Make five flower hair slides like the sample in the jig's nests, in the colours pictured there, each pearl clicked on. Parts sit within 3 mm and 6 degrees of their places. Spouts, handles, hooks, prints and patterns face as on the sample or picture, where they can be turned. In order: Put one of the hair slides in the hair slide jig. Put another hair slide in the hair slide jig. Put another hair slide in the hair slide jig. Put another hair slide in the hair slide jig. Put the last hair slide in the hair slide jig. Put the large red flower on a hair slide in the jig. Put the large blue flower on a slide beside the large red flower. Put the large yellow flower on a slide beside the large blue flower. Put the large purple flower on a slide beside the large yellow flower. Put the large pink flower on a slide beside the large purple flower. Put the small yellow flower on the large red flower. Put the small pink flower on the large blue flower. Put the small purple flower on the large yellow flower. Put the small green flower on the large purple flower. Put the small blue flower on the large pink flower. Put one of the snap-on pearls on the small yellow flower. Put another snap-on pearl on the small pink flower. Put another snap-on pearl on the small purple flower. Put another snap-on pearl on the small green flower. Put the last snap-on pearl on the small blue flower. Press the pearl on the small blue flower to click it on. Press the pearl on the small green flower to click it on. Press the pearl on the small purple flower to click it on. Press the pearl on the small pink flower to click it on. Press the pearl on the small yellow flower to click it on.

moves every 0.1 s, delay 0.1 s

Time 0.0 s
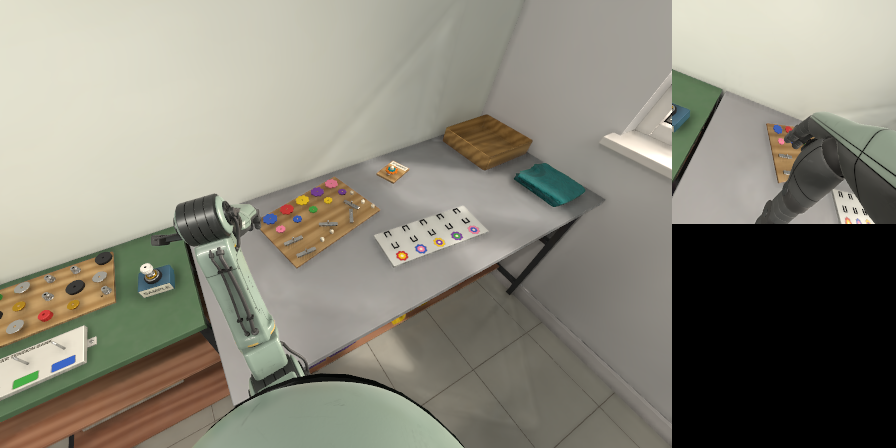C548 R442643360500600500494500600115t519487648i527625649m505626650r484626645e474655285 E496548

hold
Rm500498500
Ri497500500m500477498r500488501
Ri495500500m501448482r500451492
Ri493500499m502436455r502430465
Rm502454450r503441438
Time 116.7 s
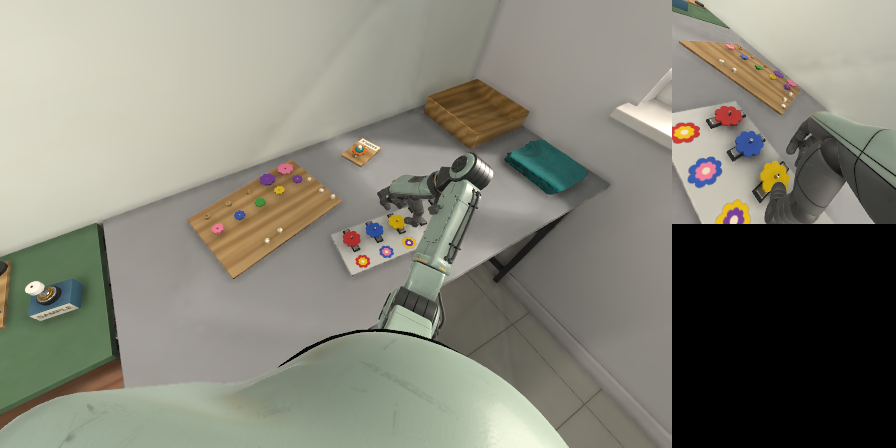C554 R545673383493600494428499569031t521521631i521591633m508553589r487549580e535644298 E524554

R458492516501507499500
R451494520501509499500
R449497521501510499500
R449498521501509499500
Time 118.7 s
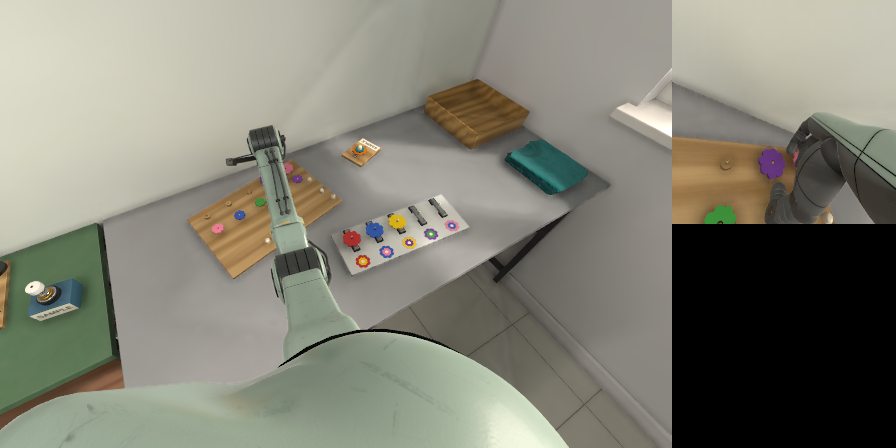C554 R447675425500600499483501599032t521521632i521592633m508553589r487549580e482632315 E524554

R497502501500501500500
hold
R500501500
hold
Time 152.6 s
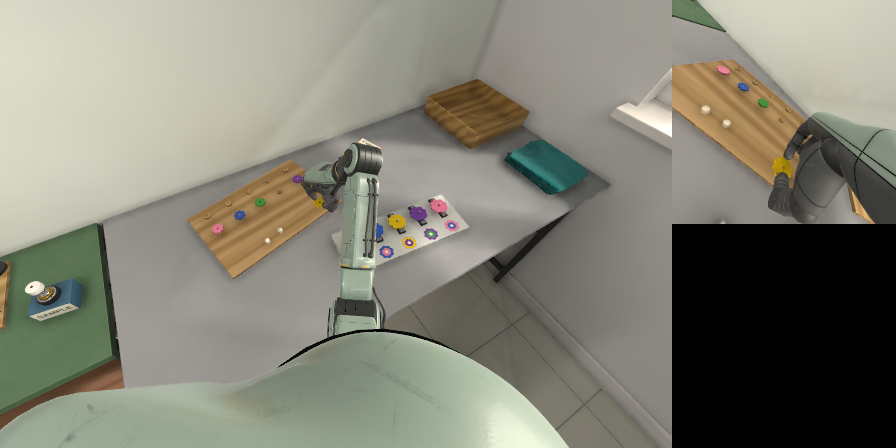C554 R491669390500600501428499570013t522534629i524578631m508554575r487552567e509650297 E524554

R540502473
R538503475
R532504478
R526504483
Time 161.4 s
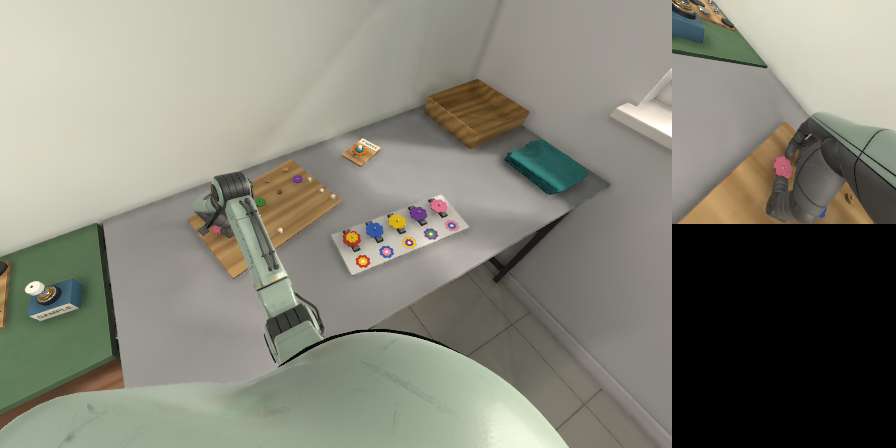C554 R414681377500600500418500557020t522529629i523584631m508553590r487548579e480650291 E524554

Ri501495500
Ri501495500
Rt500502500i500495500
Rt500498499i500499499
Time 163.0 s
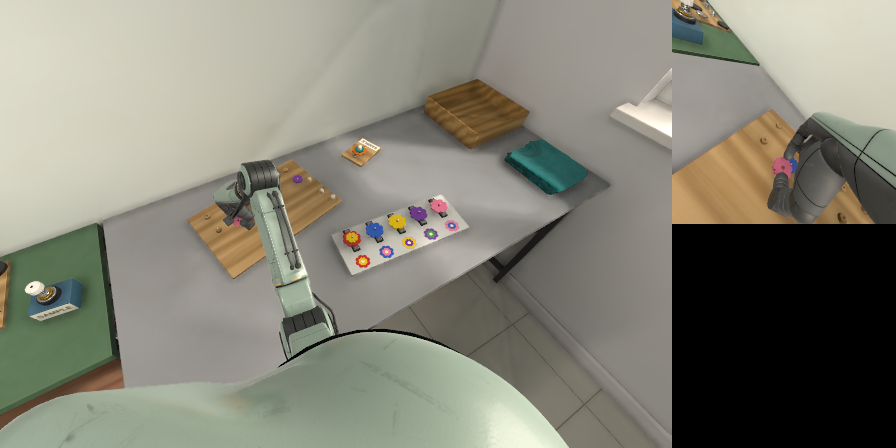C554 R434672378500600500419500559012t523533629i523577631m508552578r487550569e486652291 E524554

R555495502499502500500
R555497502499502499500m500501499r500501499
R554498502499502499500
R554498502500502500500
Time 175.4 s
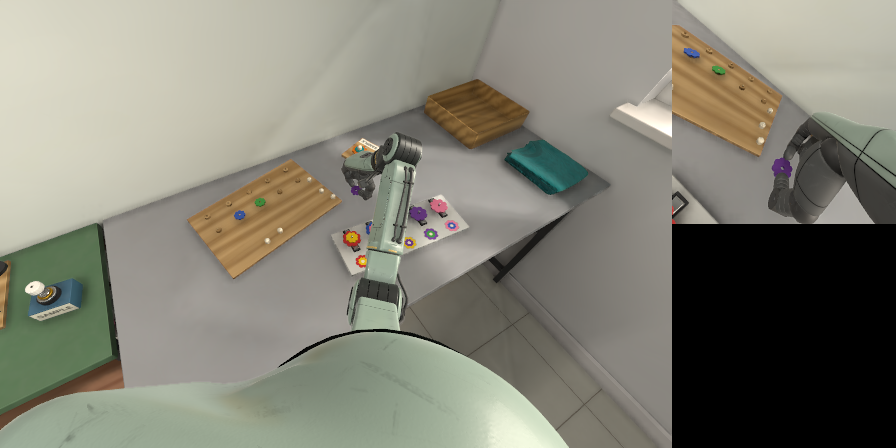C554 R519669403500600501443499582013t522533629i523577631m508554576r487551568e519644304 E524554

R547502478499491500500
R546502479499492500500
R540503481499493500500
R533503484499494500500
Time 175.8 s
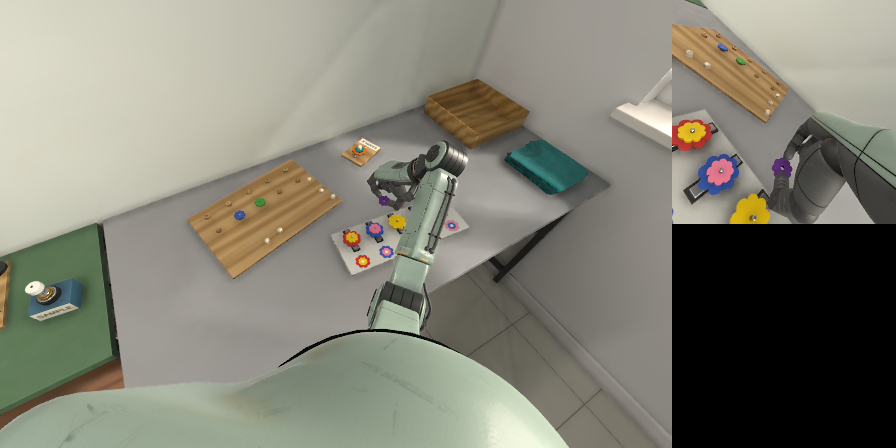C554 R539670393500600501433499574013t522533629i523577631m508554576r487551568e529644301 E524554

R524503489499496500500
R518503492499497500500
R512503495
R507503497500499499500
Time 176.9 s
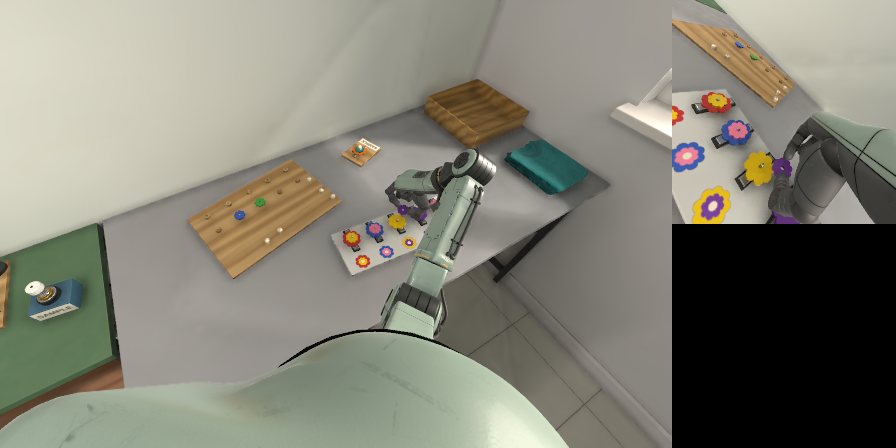C554 R550672388500600500428500570013t522533629i523577631m508554576r487551568e536643299 E524554

R497501495498500502500
R494502491496500504500
R492503489495500504500
R493504490495500504500
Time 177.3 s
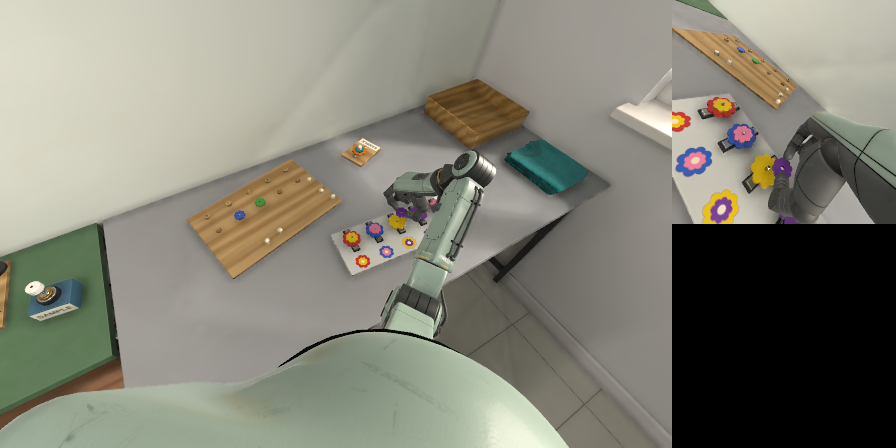C554 R548673385497600496428500570013t522533629i523577631m508554576r487551568e536643299 E524554

R495504493497500503500
R497504496498501501500
R499504498
R499504499
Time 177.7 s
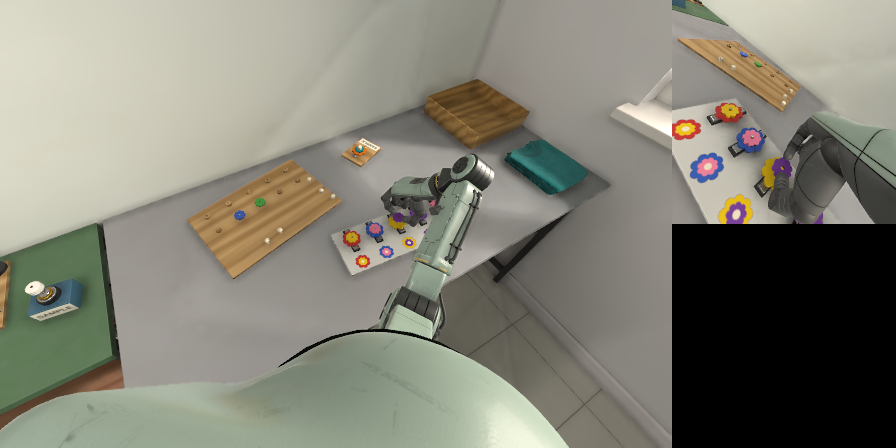C554 R546675382494599492429501570013t522533629i523577631m508554576r487551568e536644298 E524554

R500504500
R500504500
R500504500
R500503500
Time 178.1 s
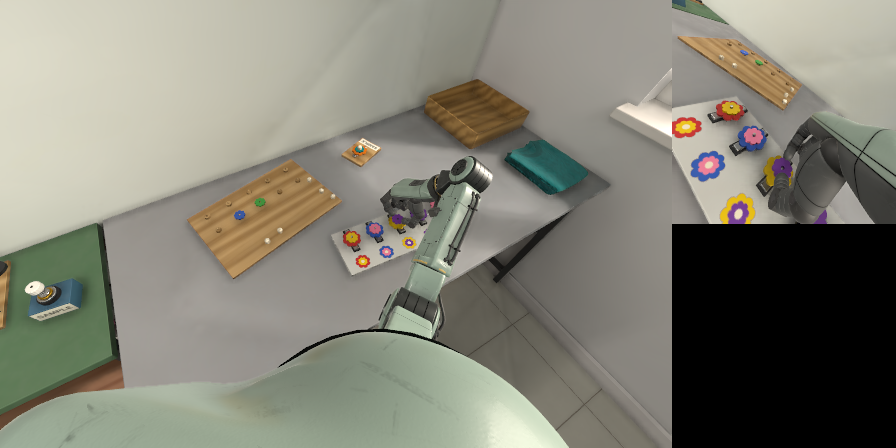C554 R546676382494599492429501570013t522533629i523577631m508554576r487551568e535644297 E524554

R500502500
hold
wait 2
R500501500
R500503500t500504498i501495498
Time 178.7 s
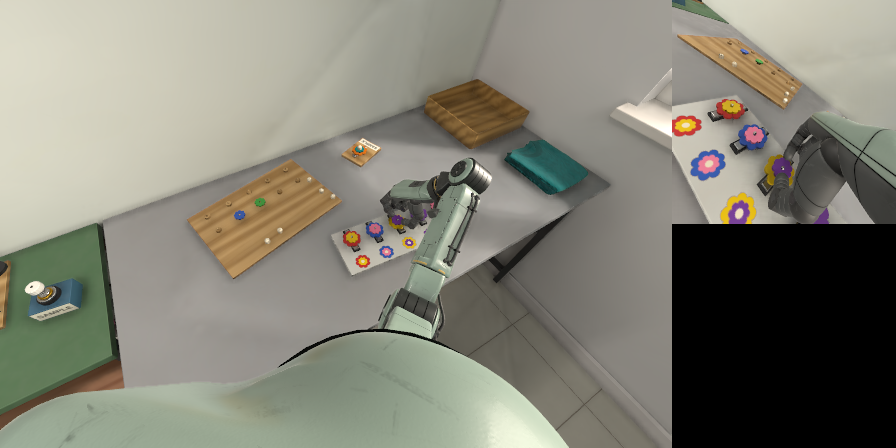C554 R546677382494599492429501570013t522533629i523577631m508554576r487551568e535645297 E524554

R500503500t500501499i500498499
Rt500499500i500501500
hold
Rt500498500i500501500
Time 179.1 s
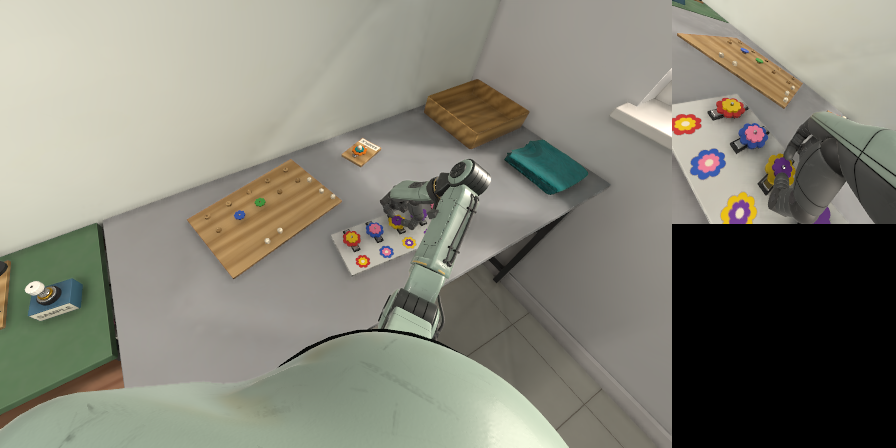C554 R546678382494599492429501570013t522533629i523578631m508554576r487551568e535645297 E524554

Rt500497500i499504500m500499504r500498504
Rt500499500m500498508r500499506
Ri500502499m500498509r500499506
Rm500500507r500499507
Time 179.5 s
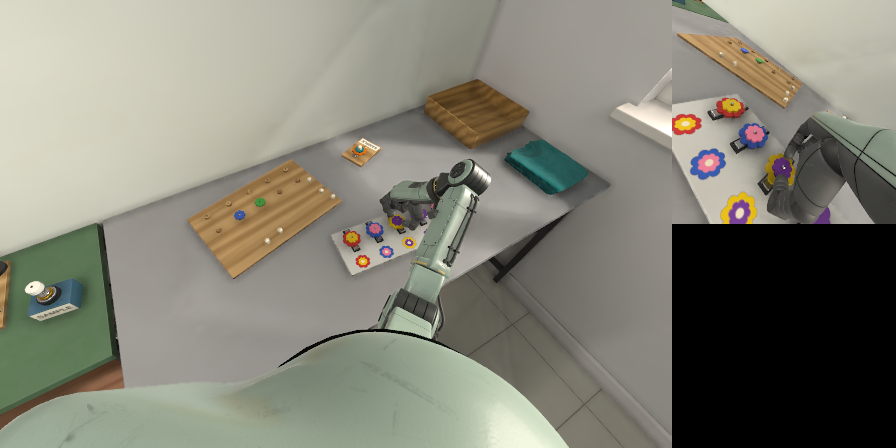C554 R546678382494599492429501570017t522531629i523581631m508553580r487550571e535645297 E524554

R500497500m500501506
R500494500r500499504
R500490500
R499488500t500498500i499502500
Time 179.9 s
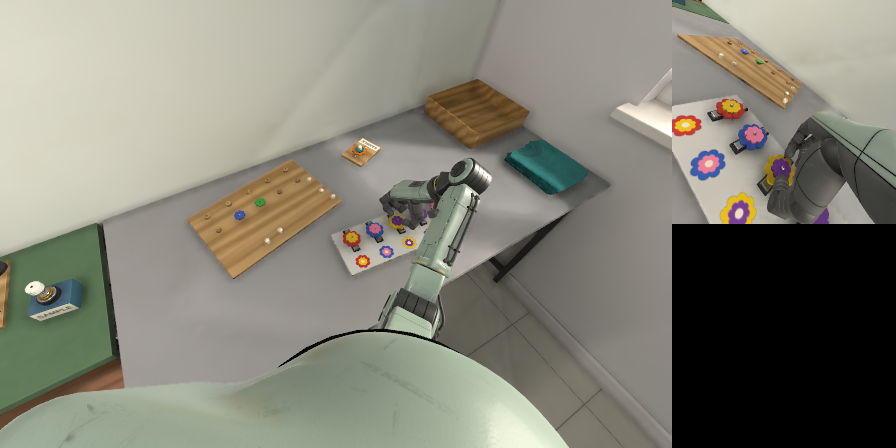C554 R546677382494599492429501570016t522531629i523581630m508553589r487549578e535645297 E524554

R495487501i499503500r500500501
R489487502t500498500
R479488504500501500500i500501500
R468490506501502500500
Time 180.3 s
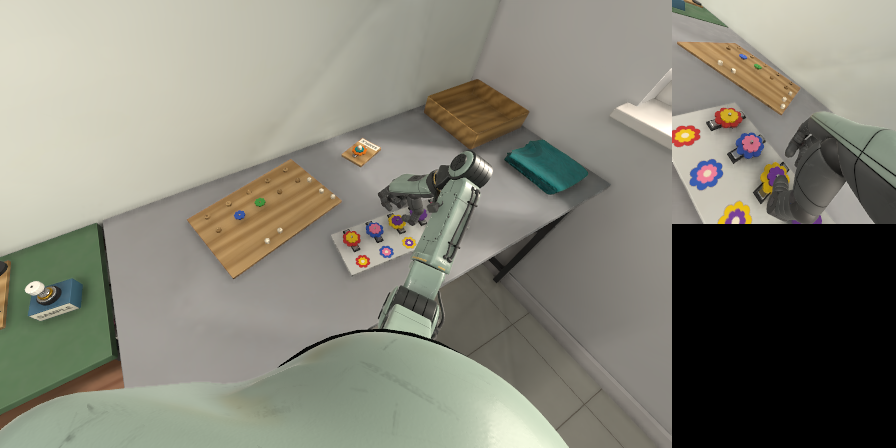C554 R544671383494599492429501570020t522529629i523584630m508553589r487549580e535644298 E524554

R457493507501503500500
R450495508501503499500
R448498509501504499500
R448500509501504499500
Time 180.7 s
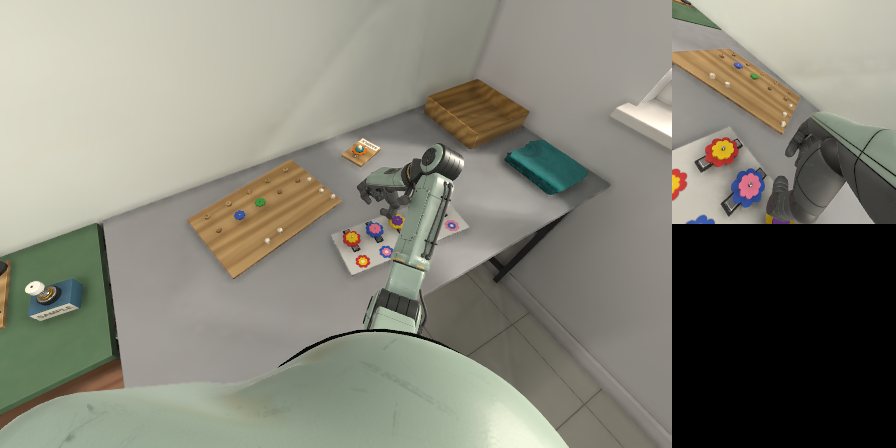C554 R526668386495600493432501573020t522529629i523584630m508553589r487549580e526647298 E524554

R448501509501504499500
R448501509502504500500
R448502509502503500500
R448503509501503499500
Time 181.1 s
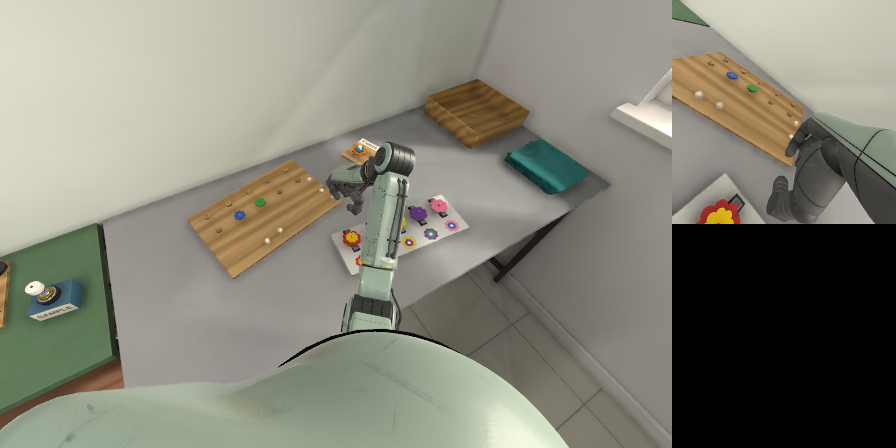C554 R503668390496600495436501577020t522529629i523584630m508553589r487549580e515649297 E524554

R448504509501504499500
R448504509502504499500
R448505509502504499500
R449505509502504499500
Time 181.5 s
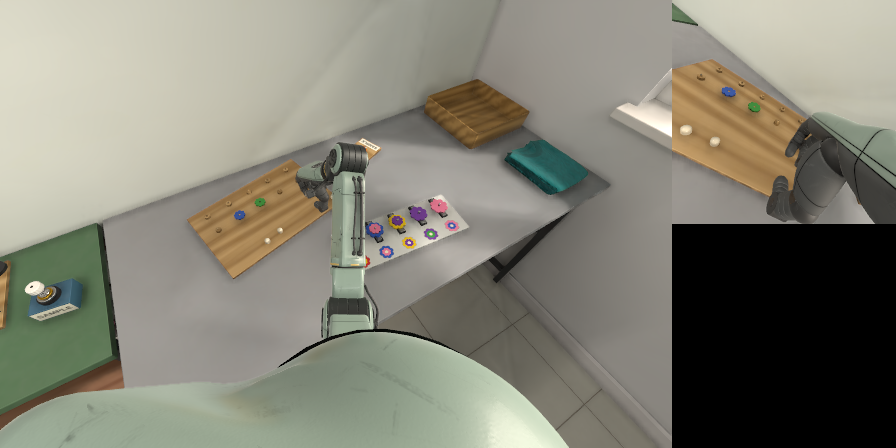C554 R480670394498600497441501581020t522529629i523584630m508553589r487549580e505650297 E524554

R449506508502504499500
R449506508501504500500
R456506508501503500500
R464505507502502499500
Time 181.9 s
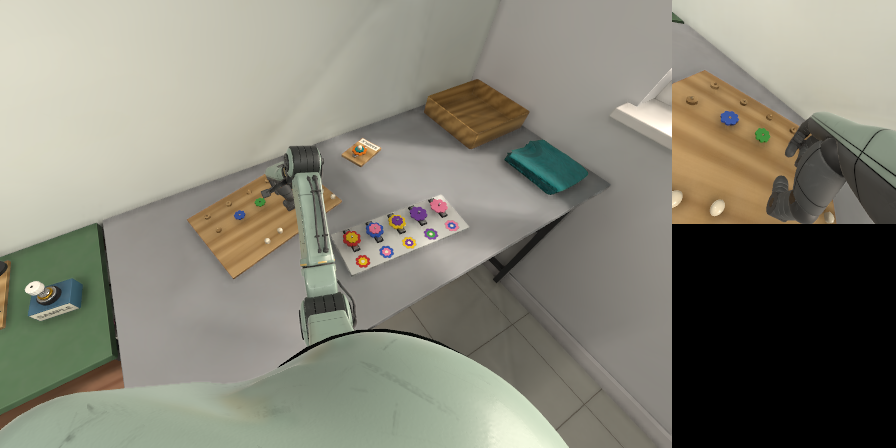C554 R460672398499600498445501584020t522529629i523584630m508553589r487549580e494648299 E524554

R473505505501502500500
R480504504501502500500
R487503502
R492503501
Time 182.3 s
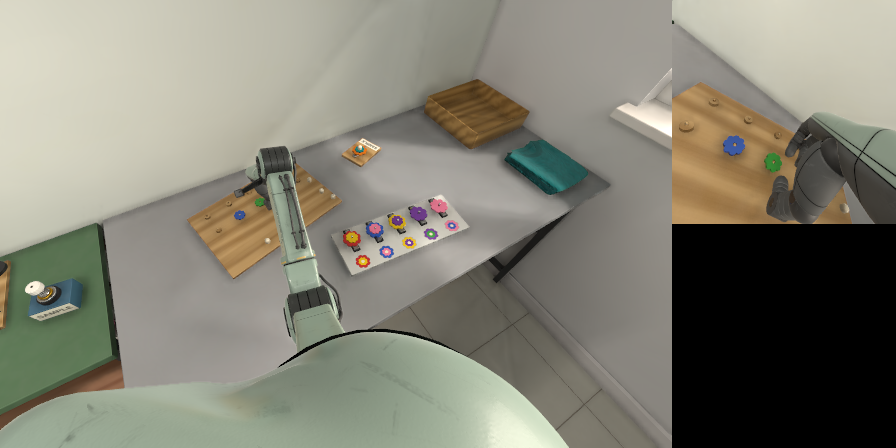C554 R445675401500600499449501586020t522529629i523584630m508553589r487549580e488646300 E524554

hold
R500501500
hold
R500500500
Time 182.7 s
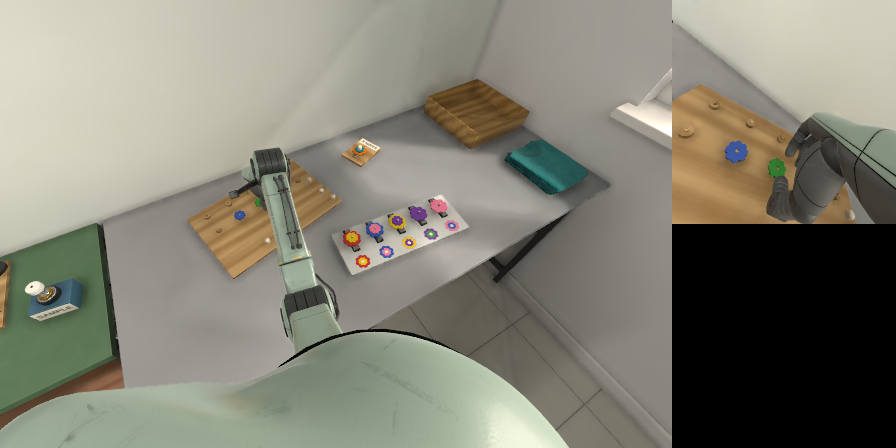C554 R443676401500600500449500586020t522529629i523584630m508553589r487549580e487646300 E524554

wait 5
R499502501
R498505502
R498507502500501500500
R499507502
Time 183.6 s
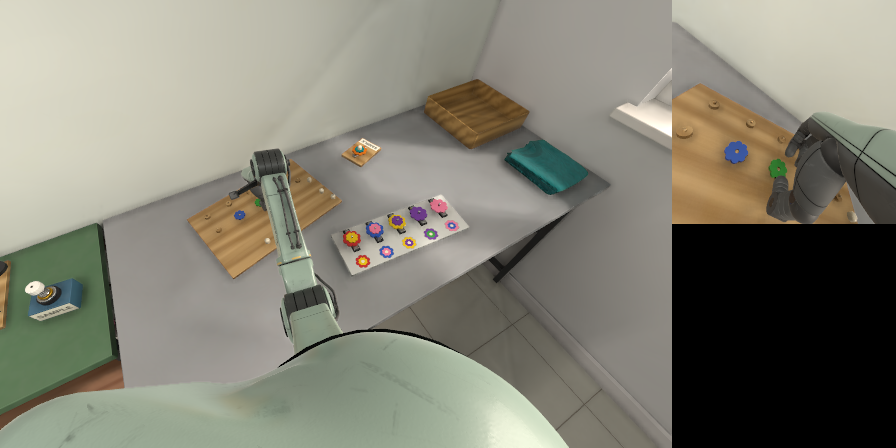C554 R442677402500600500449500586020t522529629i523584630m508553589r487549580e487646300 E524554

R500507501
R500506500
R500505499
R500504500
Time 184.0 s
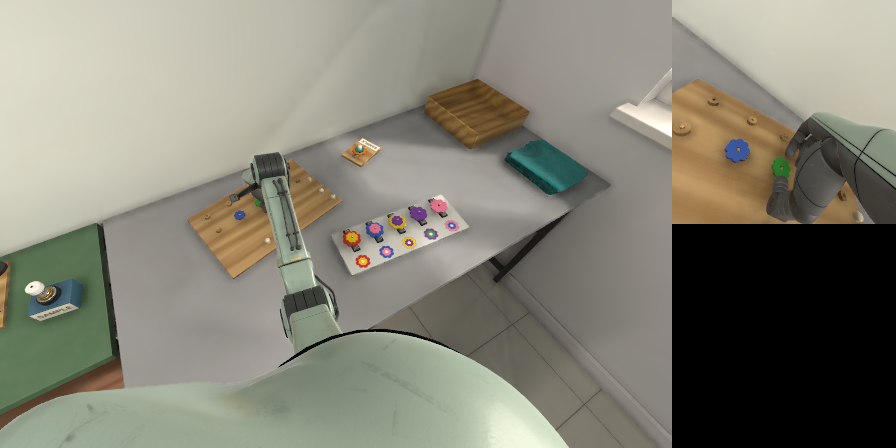C554 R442680402500600500449500586020t522529629i523584630m508553589r487549580e487646300 E524554

hold
hold
hold
Rt500504500i500497500
Rt500505500i500495500
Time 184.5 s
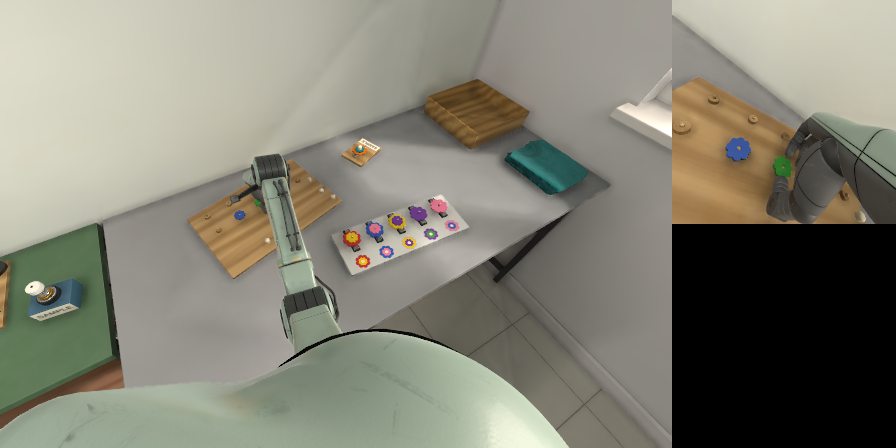C554 R442681402500600500449500586020t522529629i523584630m508553589r487549580e487646300 E524554

hold
Ri500495500
Rt500501500i501495500
Rt500498500i500499500
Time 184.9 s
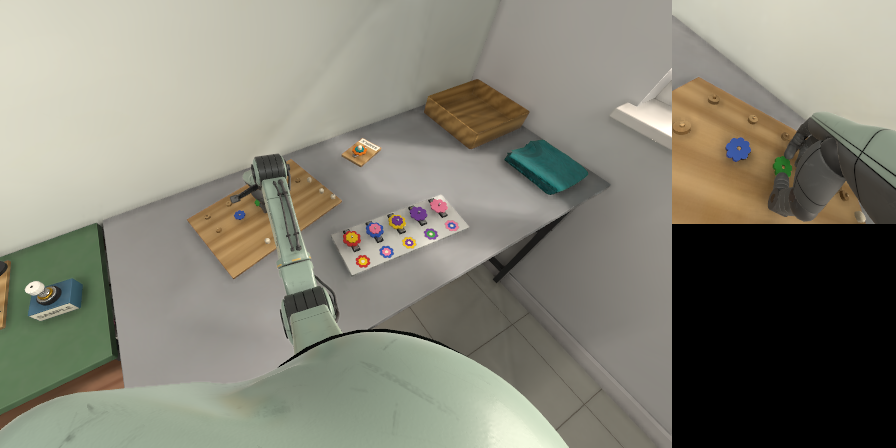C554 R442681402500600500449500586013t522534629i523579630m508553589r487549580e487646300 E524554

Rt500500499i500499499r500500499
Rt501502498i501498498m500500497r500500497
R500498500t501504498i501495498m500500496r500500496
R500493500
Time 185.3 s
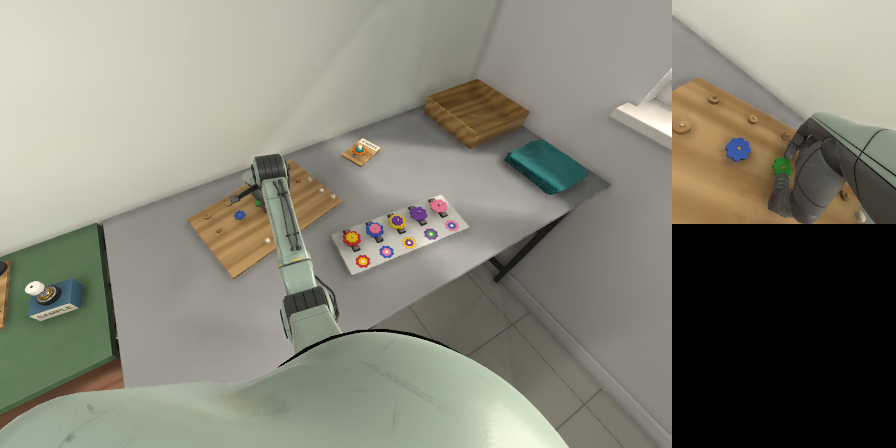C554 R442681402500600500449500586013t522533628i524578630m508553588r487549578e487646300 E524554

R503489500t500505498i501494498m500500496r500500497
R507488499i501493498m500500496r500500497
R516488499500499500500m500500496r500500497
R526488499500498500500m500500496r500501497
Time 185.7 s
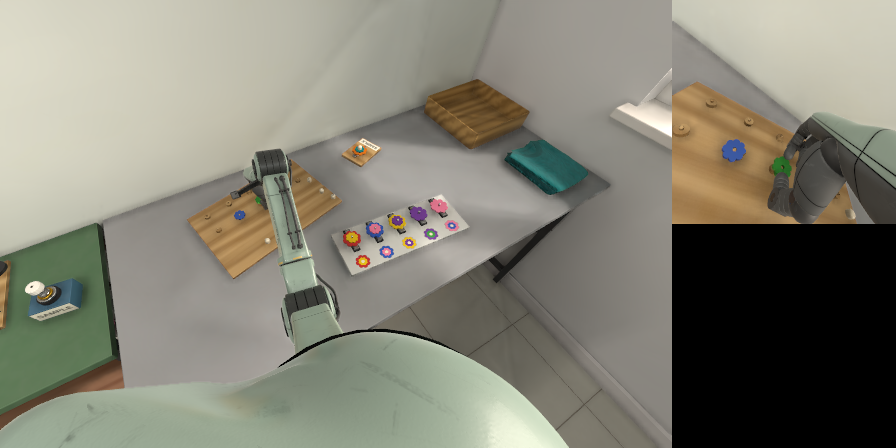C554 R443677402500600500449500586013t523533629i524578631m508553583r487549574e487646300 E524554

R537489498500498500500m500500496r500501497
R546491497500497500500
R550493497500497500500m500501497r500501497
R551494498499497500500
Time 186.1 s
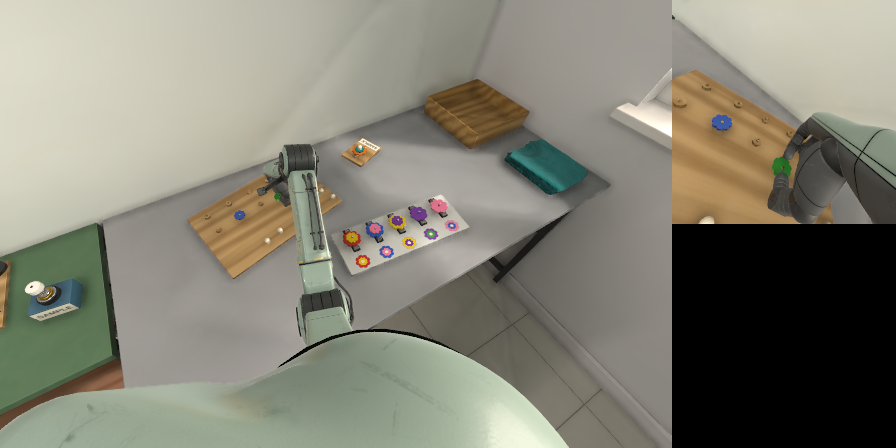C554 R461672401500600501446499584013t523533629i524578631m508553578r487550570e494648300 E524554

R551496498499497500500
R551496498500497500500i501493497r500501499
R551497497499496500500
R552498498499496500500
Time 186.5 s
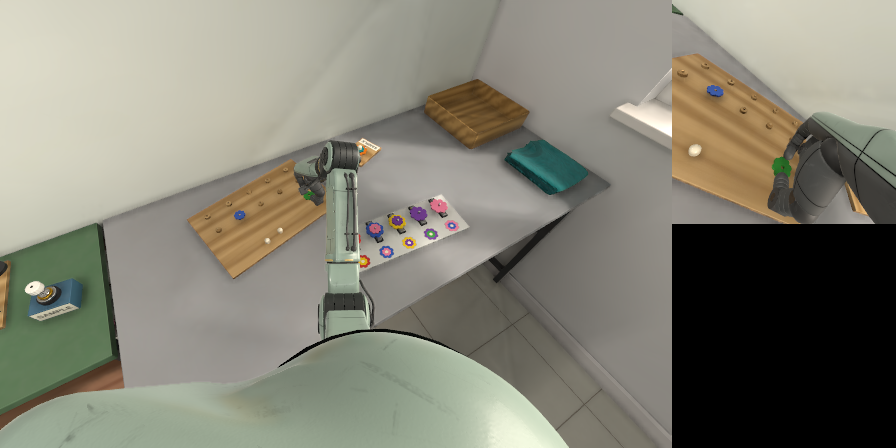C554 R484670400499600501442499581013t523533629i524578631m508554576r487551568e504649299 E524554

R552498498500497500500
R551499497500497499500
R551499497499497499500
R551499498499497500500
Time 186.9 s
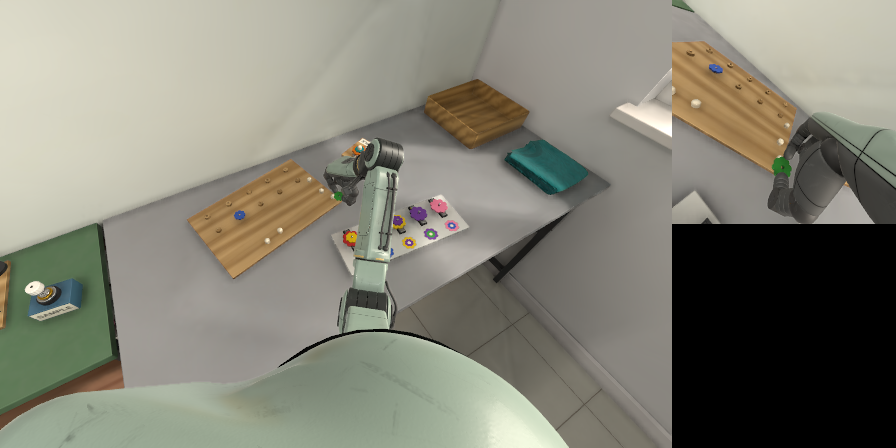C554 R507669399500600500438500578013t523533629i524578631m508554576r487551568e514647300 E524554

R551500498500497500500
R552501497500497499500
R552500498500497499500
R551501498500497500500
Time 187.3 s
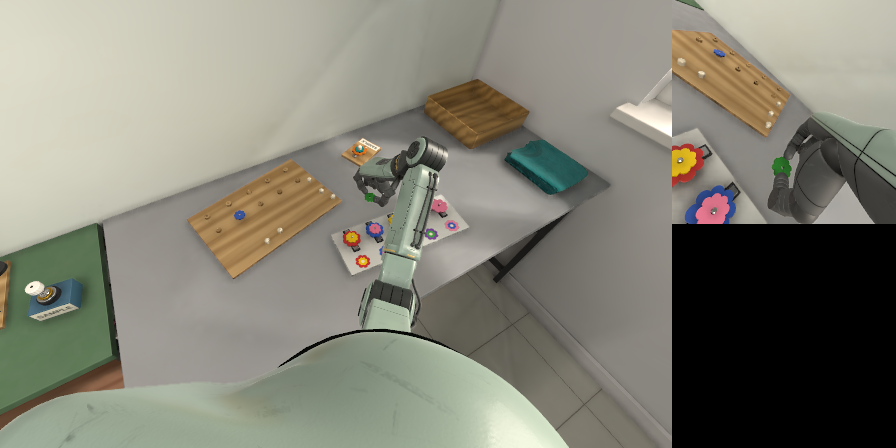C554 R527669397500600500434500575013t523533629i524578631m508554576r487551568e525644302 E524554

R551501498500497500500
R551502497499497499500
R547502497500497499500
R541503498500497500500
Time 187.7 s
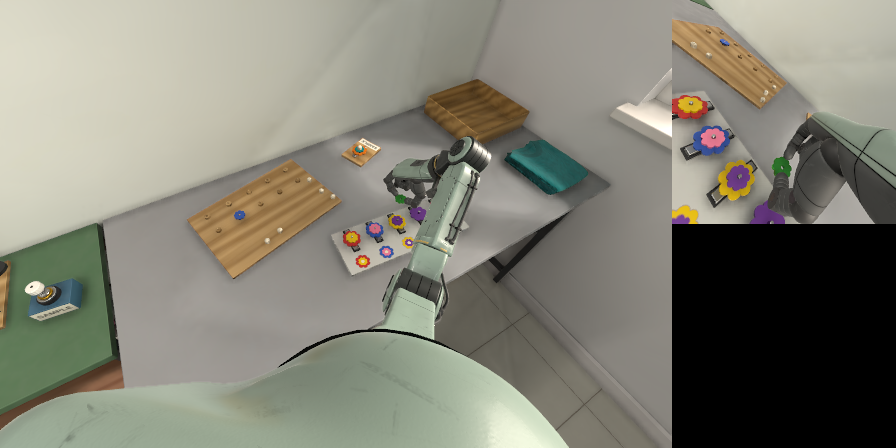C554 R552670396500600500430500572013t523533629i524578631m508554576r487551568e537638305 E524554

R532503499
R524502499500499499500
R516502499500499499500
R510502499
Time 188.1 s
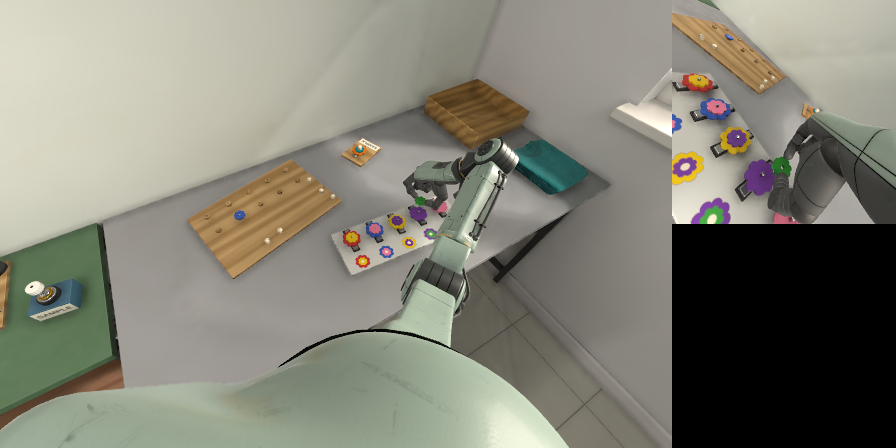C554 R565671395500600500428500570013t523533629i524578631m508554576r487551568e545632307 E524554

R505502499
R502502500
hold
hold
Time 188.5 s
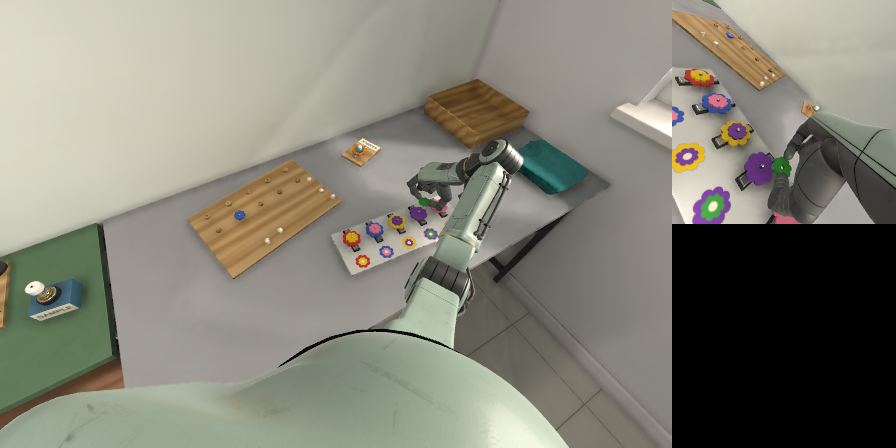C554 R567672395500600500428500569013t523533629i524578631m508554576r487551568e547631307 E524554

R500500500
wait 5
R497500495
R494501490500501500500t499505498m500500499
R492504489
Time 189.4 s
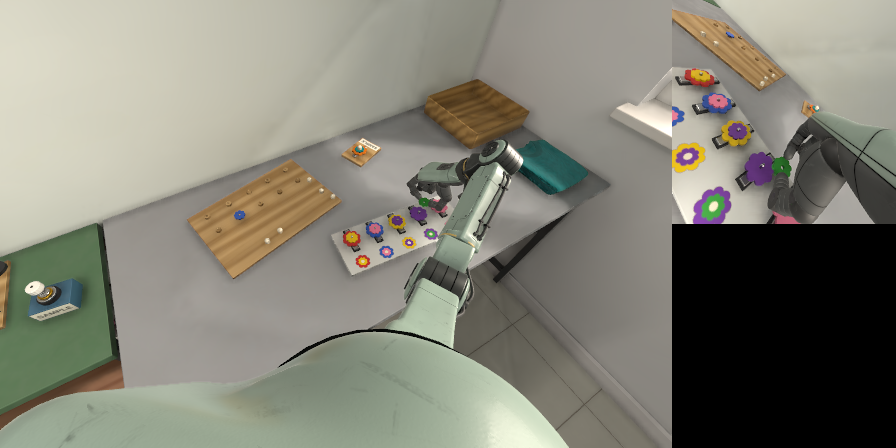C554 R567672395500600500428500570013t523533629i524578631m508554576r487551568e546632307 E524554

R492505490500501500500
R495505493
R498504496
R499503499
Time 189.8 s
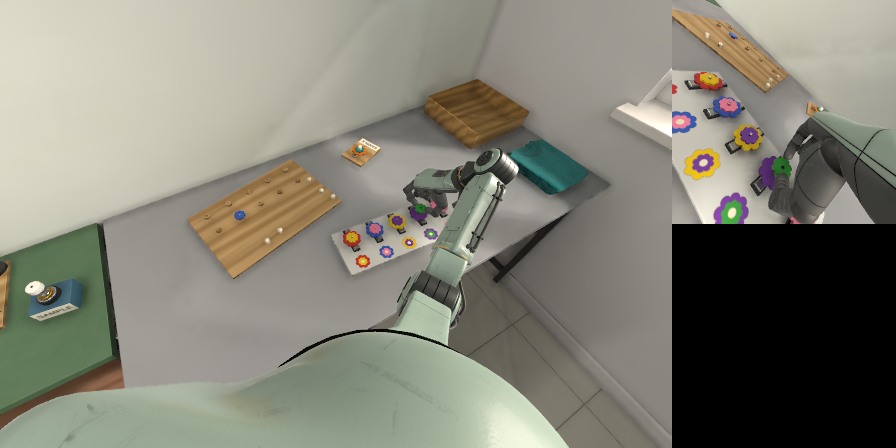C554 R564674391500600500429500571013t522533629i524578631m508554575r487551568e544637302 E524554

R500503500
R500504500
R500505500
R500505499
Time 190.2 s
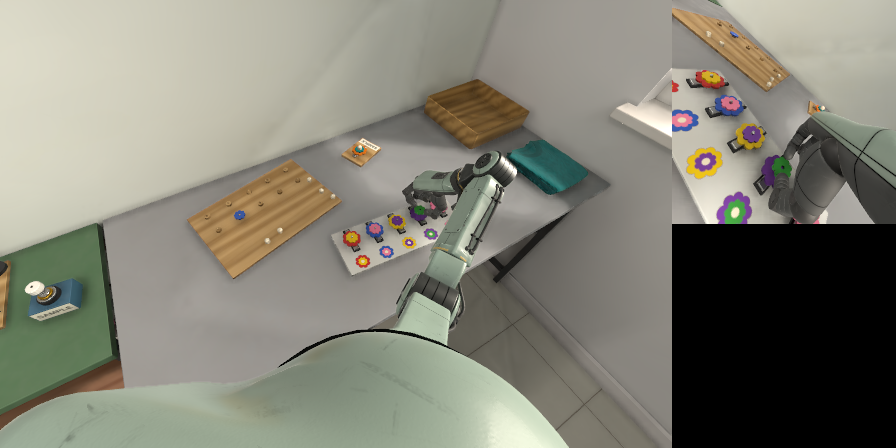C554 R564676390500600500429500571013t522533629i524578631m508554575r487551568e543637302 E524554

R500504500
hold
R500500500
hold
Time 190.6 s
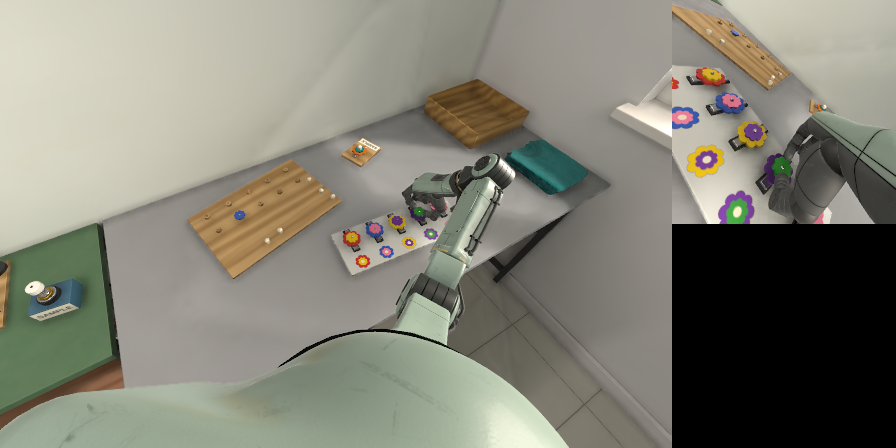C554 R564677390500600500429500571013t522533629i524578631m508554575r487551568e543638302 E524554

hold
hold
R500502500
R500503500t500504498i501494497
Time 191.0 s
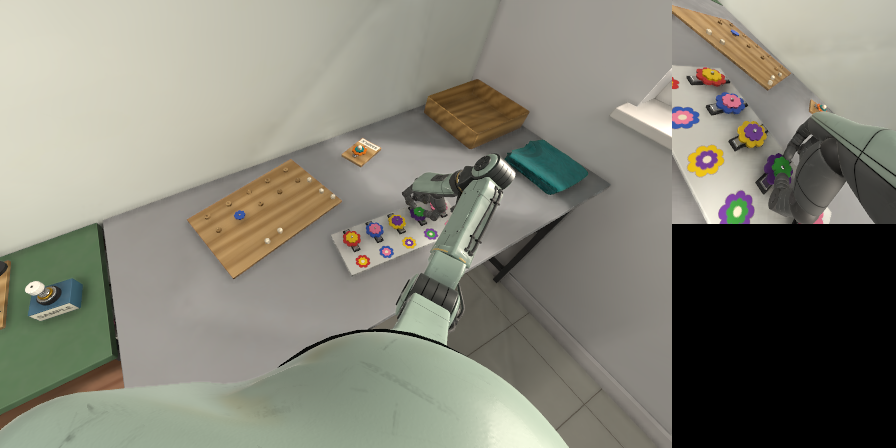C554 R564677390500600500429500571013t522533629i524578631m508554575r487551568e543638302 E524554

R500503500t500501499i500498499
R500501500t500499500i500501500
hold
Rt500498500i500501500
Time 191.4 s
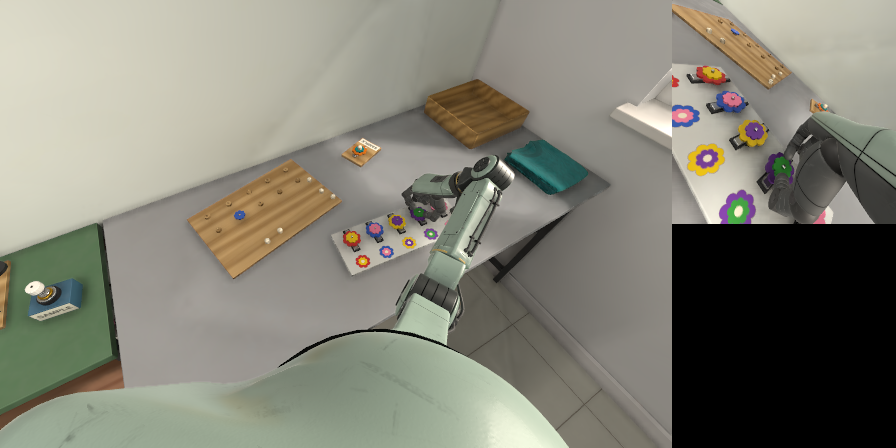C554 R564678390500600500429500571013t522533629i523578631m508554575r487551568e543638302 E524554

Rt500497500i499504500m500499505r500499504
Rt500499500m500498508r500499506
Rm500498509r500499506
Rm500500507r500499506
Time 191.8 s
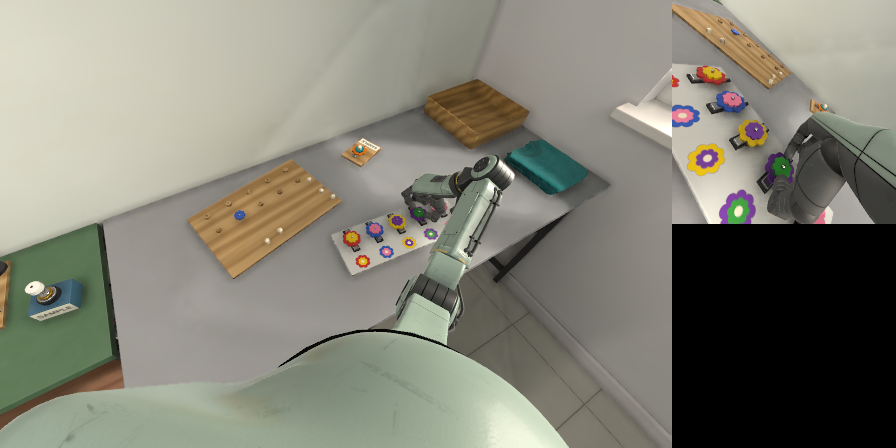C554 R564678390500600500429500571017t522531629i523581631m508553580r487550571e543638302 E524554

R500497500m500501506r500499505
R500494500r500499504
R500490500r500499503
R499488500t500498500i500501500
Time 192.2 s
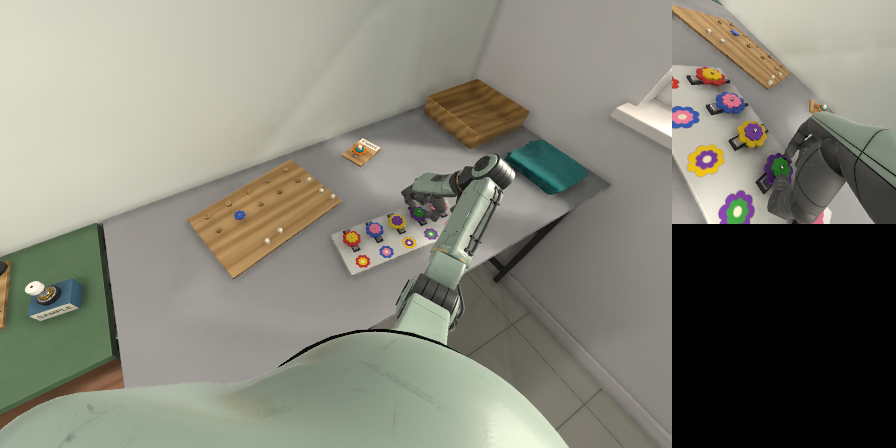C554 R564677390500600500429500571017t522531629i523582631m508553588r487549578e543638302 E524554

R494487500i500502500m500500501
R488487500
R477489499500501500500
R465491499
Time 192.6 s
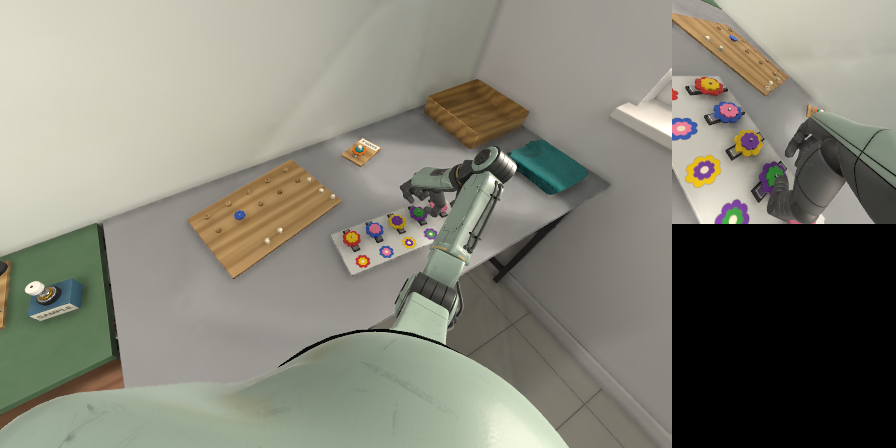C554 R561672390500600500429500571019t522530629i523584631m508553590r487548580e542638302 E524554

R454493500500502500500
R448495500500503500500
R445497499
R445498499499502501500
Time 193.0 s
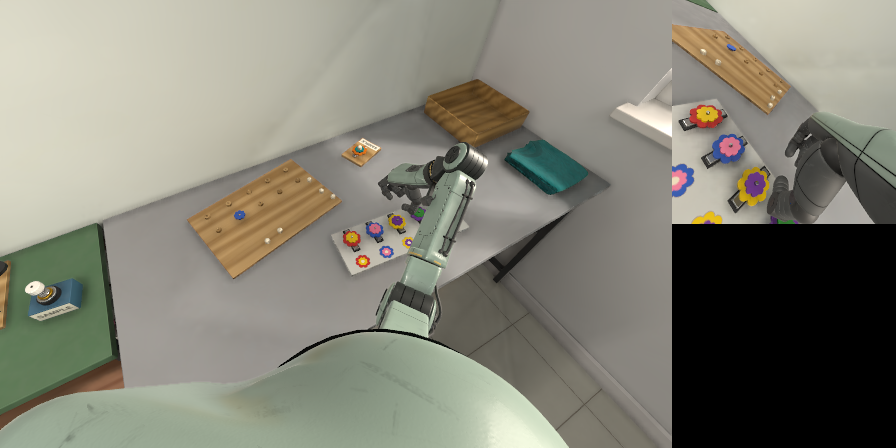C554 R542668390501600500432500573020t522529629i523584631m508553590r487548580e532644300 E524554

R445499499500503501500
R445501499
R445501499500502500500
R445501500500503500500
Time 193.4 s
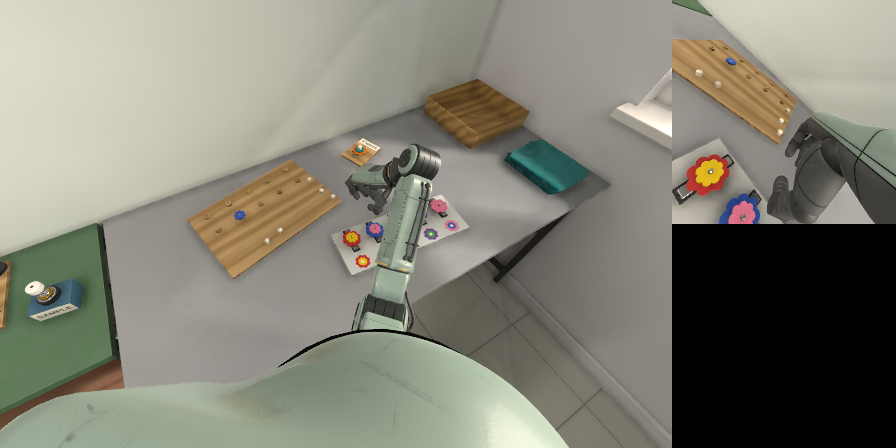C554 R521668390500600500434500575020t522529629i523584631m508553590r487548580e520649296 E524554

R445503499
R445503499500502501500
R445503499500503501500
R445503499
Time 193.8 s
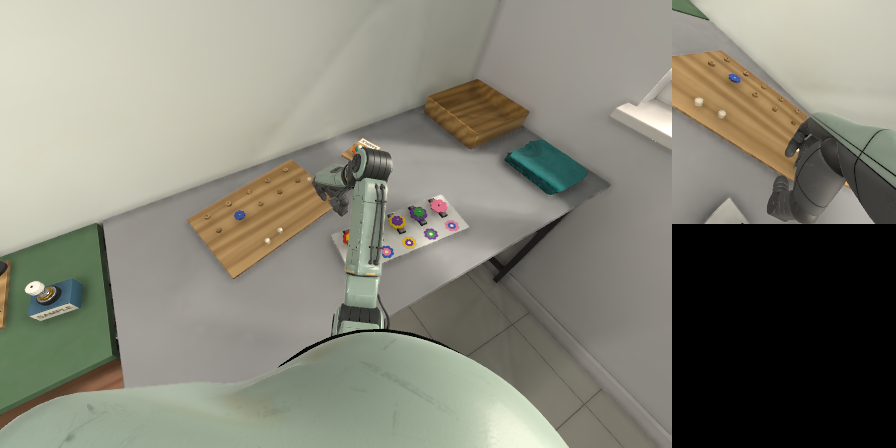C554 R494669389501600500437500578020t522529629i523584631m508553590r487548580e510652294 E524554

R445503499500502500500
R445504499500503500500
R445504499
R445504500501502501500
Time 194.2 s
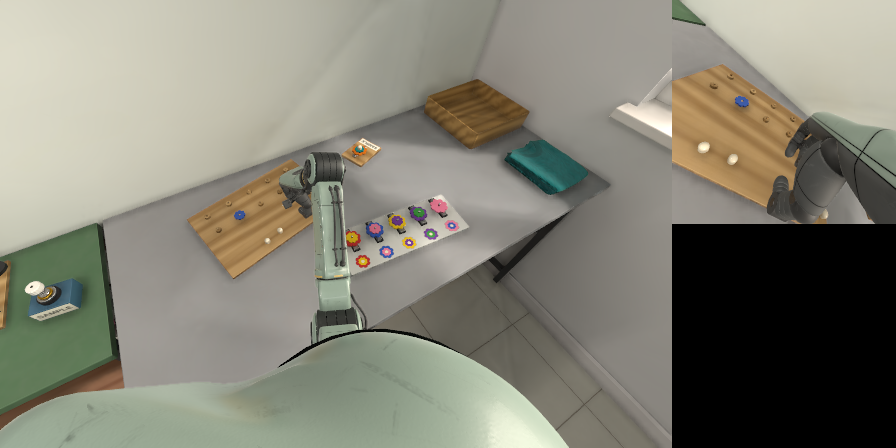C554 R469670389501600499440501580020t522529629i523584631m508553590r487548580e499653292 E524554

R446505499501503501500
R447506499
R453505499500502501500
R461505499
